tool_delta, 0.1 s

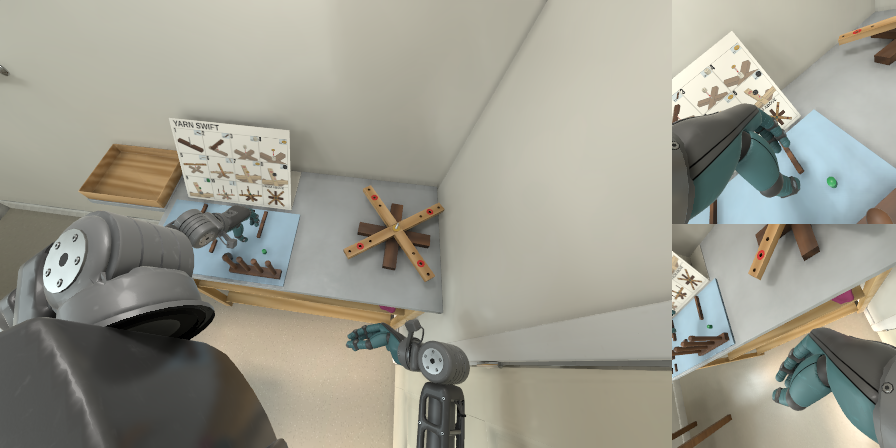R 41 707 50, -94 33 -11, 22 80 55, 10, tips 15 34 125, 21 59 125, 4 59 125, -12 60 122. L -279 752 377, 4 100 -1, -33 0 -94, 44, tips 15 -17 125, 23 -77 125, 6 -76 125, -10 -40 66. Base. Head 61 62. Camera 878, 0 88 47, 100 0 0

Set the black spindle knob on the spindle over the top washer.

R499500500500500500500t500500499i500500500m500500500r500500500 L459536511500499500501t500500500i500500500m500500500r500500500 B500500500 E500500
